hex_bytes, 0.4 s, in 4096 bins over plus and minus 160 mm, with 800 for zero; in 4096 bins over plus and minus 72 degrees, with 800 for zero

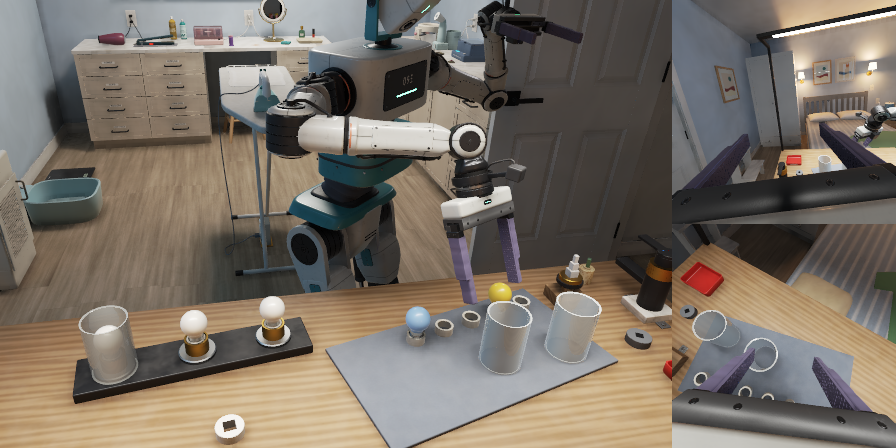R 287 535 770, 24 91 -35, -82 0 -57, 106. L 527 200 1326, 35 7 -93, -93 -3 -36, 128. Base. Camera 735, 1 48 88, 100 -2 0

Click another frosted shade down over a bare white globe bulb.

7F95ABA4384D8037422C1800800800800800800000800800800
